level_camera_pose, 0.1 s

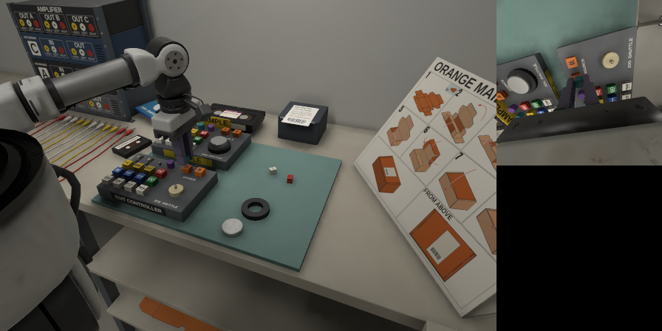R -159 399 619, 0 100 0, -44 0 -90, 17. Base. Camera 470, -2 57 82, 100 4 0
R460600405500600500456500410017 B500500500

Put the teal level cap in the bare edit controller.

R448601412500600500456500410000
